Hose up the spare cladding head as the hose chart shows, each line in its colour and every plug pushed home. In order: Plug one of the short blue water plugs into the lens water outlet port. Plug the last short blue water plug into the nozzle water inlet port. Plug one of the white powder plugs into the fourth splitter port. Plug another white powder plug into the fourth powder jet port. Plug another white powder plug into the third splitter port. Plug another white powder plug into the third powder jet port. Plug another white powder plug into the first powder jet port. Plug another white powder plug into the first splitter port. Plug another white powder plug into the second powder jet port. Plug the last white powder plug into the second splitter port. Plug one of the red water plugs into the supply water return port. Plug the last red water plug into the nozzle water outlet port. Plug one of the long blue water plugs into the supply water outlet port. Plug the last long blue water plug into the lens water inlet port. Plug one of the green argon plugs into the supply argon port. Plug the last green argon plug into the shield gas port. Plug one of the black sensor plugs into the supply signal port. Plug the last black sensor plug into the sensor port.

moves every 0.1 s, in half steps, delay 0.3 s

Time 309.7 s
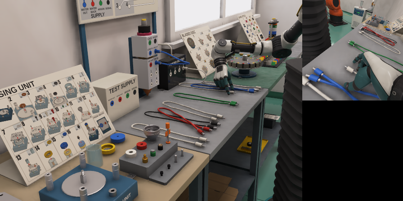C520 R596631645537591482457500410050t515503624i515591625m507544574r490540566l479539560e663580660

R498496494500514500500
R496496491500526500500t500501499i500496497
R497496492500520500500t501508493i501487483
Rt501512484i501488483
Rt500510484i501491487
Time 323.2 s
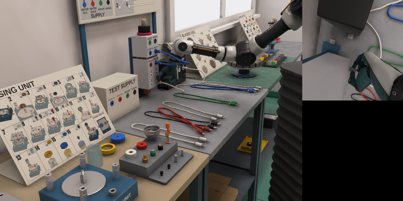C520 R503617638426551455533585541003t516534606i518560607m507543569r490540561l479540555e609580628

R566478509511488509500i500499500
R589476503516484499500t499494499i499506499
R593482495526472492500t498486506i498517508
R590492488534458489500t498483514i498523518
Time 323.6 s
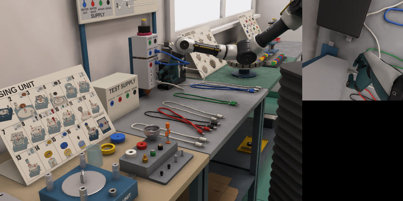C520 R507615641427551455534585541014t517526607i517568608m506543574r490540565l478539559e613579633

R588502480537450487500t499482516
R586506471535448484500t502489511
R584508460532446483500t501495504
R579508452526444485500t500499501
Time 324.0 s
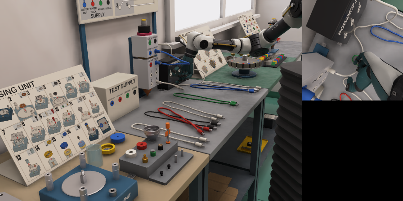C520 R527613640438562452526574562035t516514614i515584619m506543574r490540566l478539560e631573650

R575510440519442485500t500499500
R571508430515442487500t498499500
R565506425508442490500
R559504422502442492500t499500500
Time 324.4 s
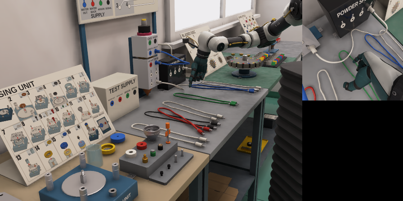C520 R546615632466580450503554584049t517503624i515591626m506543574r490540566l478539560e640564658

R547502420497440495500
R536498421494440499500
R520494426492438503500
R509492431489438505500
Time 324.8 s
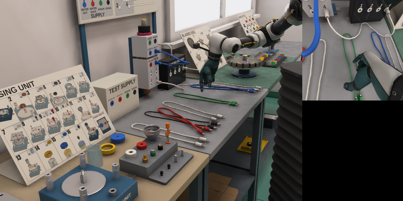C520 R562618617495585447469549582050t515502624i515591626m506543574r490540566l478539560e645566658

R498492436487438509500
R489490440487440513500
R483488442488440515500
R481488443488440518500
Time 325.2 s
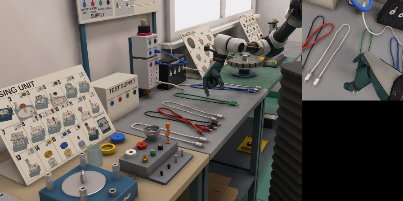C520 R568617603516583446439552561050t515502624i515591626m506543574r490540566l478539560e647578650

R478488445488440522500
R477488448490442524500
R477488448491442526500
R477488448490444528500
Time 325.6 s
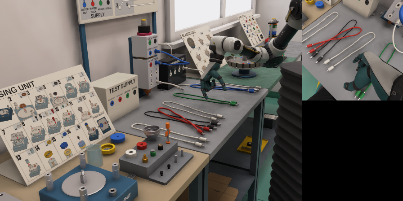C520 R566615589534580451413547516050t515503624i515591626m506543574r490540566l478539560e643588640

R478490450490444528500
R478494452491444530500
R479500451492446532500
R485510452492450532500
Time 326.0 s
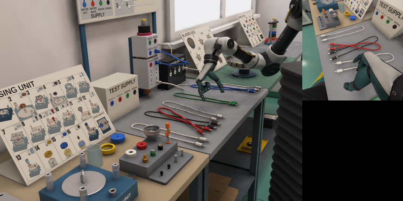C520 R561613578538584461408529473050t515503624i515591626m506543574r490540566l478539560e637594628

R494530458493462526500
R502546467495476518500
R509546482
R511534491501500502500
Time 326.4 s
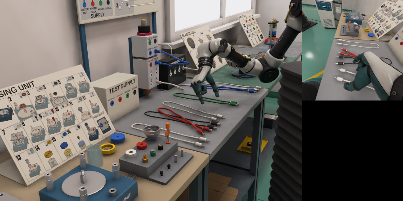C520 R556614568533590470423507437050t515503624i515591626m506543574r490540566l478539560e631599616

R507516496
R503504498
hold
hold
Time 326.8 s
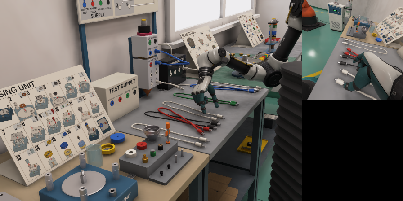C520 R557624563529591471430500429050t515503624i515591626m506543574r490540566l478539560e634602609

R499498488494500506500
R498500479487500513500
R499500477485500517500
R497500478485500517500
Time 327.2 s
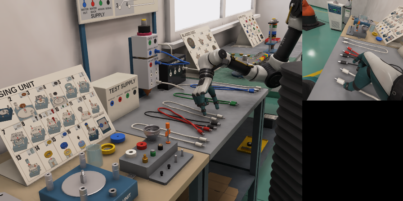C520 R557624563529591471429500429050t515503624i515591626m506543574r490540566l478539560e635602608

R498500479487500516500
R499502484489500512500
R499508488
R501514494
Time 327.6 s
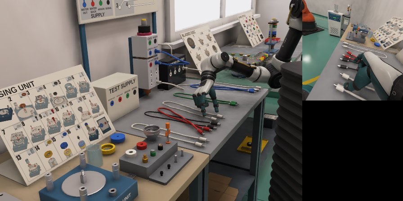C520 R556625559519591462430485430050t515503624i515591626m506543574r490540566l478539560e639603608

R502514499
R502508499
R503504501
R507502503
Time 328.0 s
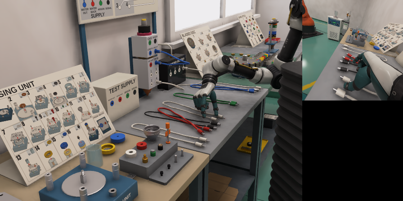C520 R555627556514590458431478431050t515503624i515591626m506543574r490540566l478539560e641604608

R517498515
R527496525
R518496517
hold
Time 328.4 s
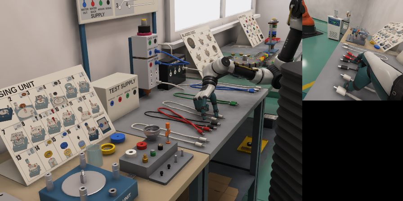C520 R556629557514590458431478431050t515503624i515591626m506543574r490540566l478539560e642604608

R499496496500498500500
hold
hold
hold
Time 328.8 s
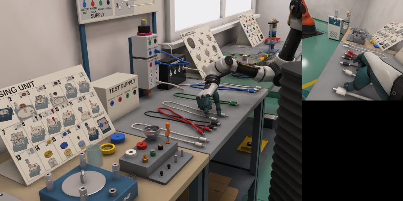C520 R559629560514590458431478431050t515503624i515591626m506543574r490540566l478539560e645602614

Rt500501499i500497498
Rt501508493i500489485
Rt501512484i501488482
Rt500510484i501491486
Rt500509489i501491495
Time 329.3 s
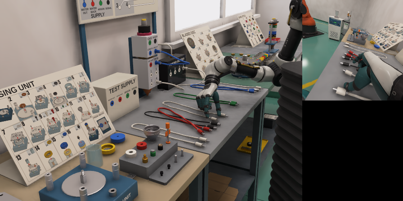C520 R559629560514590458432478430047t515504624i515588624m506543574r490540566l478539560e645602614

Rt501510496i501490499
Ri501495500
Rt500503500i500495500
Ri500497500
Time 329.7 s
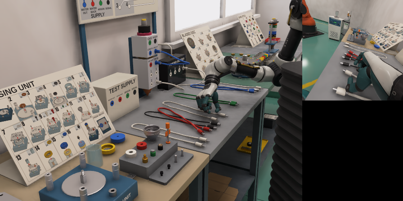C520 R559629560514590458432478430025t516518607i516573608m506543574r490540566l478539560e645602614

hold
Rt501503500
Rt500501499i500499499
Rt501505498i501495498m500500499r500500498l501500499
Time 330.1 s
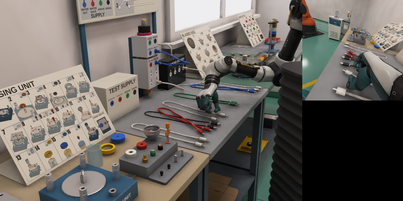C520 R559629560514590458432478430017t516523607i517567608m506543574r490540566l478539560e645602614

Rt500501499i500498499m500501500r500500499l501500500
R501500497503500498500t500505499i500496499m500500498r500500498l500500498
R497516492517500482500t500500501i499503501m500500501r500500501l500500501
R496530486529500468500
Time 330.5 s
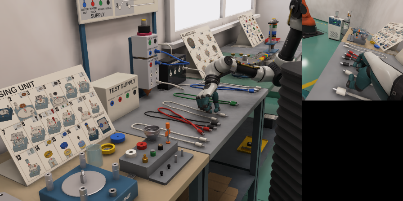C520 R559629560514590458432478430014t517526606i518565607m506543574r490540566l479539559e645602614

R497526485522500476500
R503518491511500491500
R505516497
R506512498
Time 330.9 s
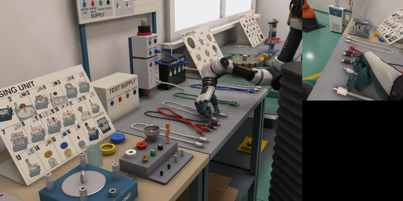C520 R559633559527591469430497429012t517528606i517566607m506543574r490540566l479539560e640604604

R503506498
hold
hold
R502498499t500505500i500496501
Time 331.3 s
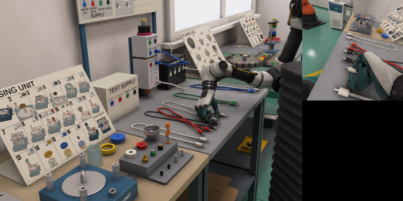C520 R560637558529591472430500429013t517527606i517567607m506543574r490540566l479539560e639605600

R502496499
Ri500495500
Ri501494500
Rt500501500i501494500
